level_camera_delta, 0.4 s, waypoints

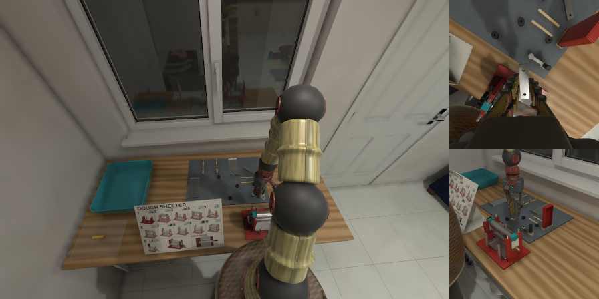R 197 925 509, -1 100 1, 77 0 64, 21. Base. Camera 1090, 0 74 67, 100 0 0

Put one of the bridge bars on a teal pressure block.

R603447424499550500479 B500500500
